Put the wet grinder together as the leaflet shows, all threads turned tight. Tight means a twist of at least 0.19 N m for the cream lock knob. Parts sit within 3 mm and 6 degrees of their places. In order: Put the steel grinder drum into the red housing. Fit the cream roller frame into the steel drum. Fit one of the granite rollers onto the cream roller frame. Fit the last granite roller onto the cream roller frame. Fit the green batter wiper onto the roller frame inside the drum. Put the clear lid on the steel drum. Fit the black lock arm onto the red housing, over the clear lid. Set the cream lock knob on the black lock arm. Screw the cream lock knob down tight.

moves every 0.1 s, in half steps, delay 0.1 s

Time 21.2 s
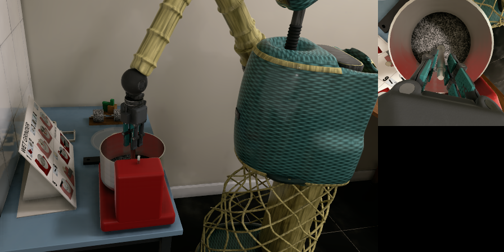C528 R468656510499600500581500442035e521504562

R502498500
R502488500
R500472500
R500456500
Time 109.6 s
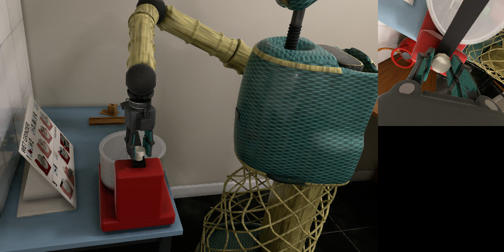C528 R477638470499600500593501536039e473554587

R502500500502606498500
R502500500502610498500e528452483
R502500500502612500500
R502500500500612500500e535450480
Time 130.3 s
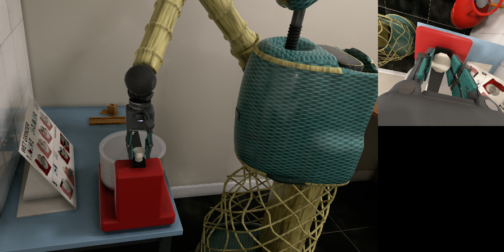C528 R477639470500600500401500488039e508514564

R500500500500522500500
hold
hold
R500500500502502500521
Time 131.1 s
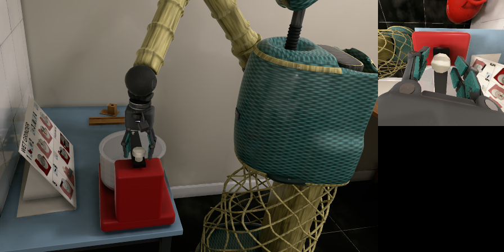C528 R477639470499600501400499503060e513511560

R500492500
R502482500500500500509
R505466505
R510454512500500500511e515478529
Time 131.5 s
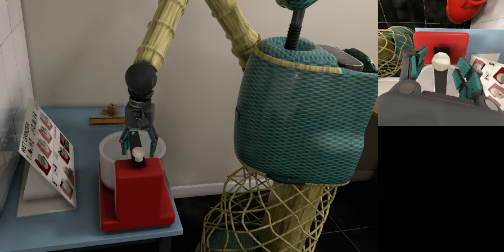C528 R478636470499600501400499503072e513511561

R520442524e520470543
R528438534500500500507e534460546
R535442540e559450532
R535452538500500500503e560454528
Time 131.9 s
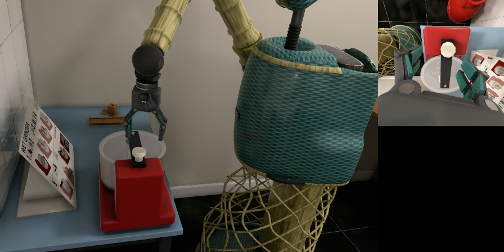C528 R482624476499600500400499503088e519504569

R527468526e538470524
R515482517
R504492509
hold
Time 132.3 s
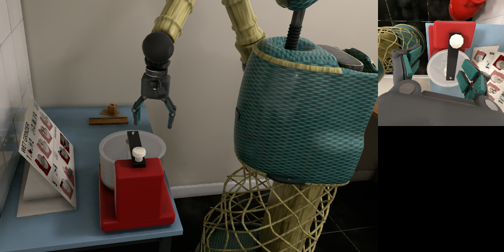C528 R487618481499600500400499503090e528497574

hold
hold
hold
hold
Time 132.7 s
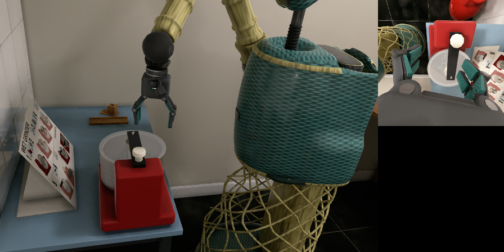C528 R487618481499600501400499503090e528496574

hold
R500502498
R500502500
hold
hold
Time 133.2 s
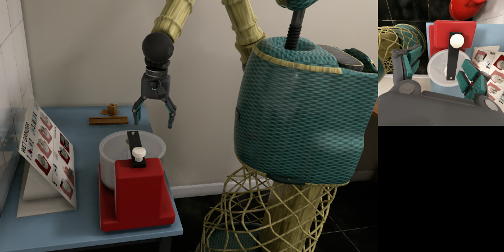C528 R487618481499600501400499503090e528497574

hold
hold
hold
hold
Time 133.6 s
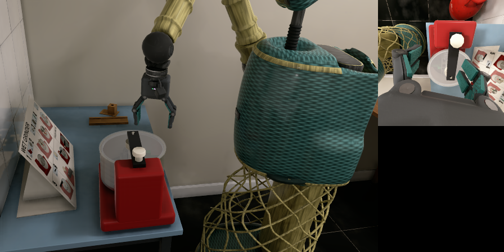C528 R487618481499600501400499503090e528497574

hold
hold
hold
hold
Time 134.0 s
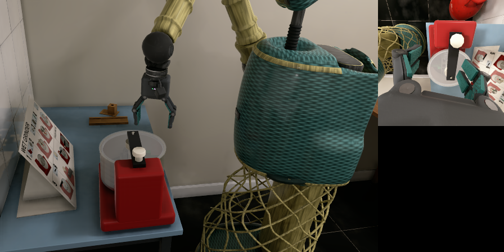C528 R487618482499600501400499503090e528497574

done
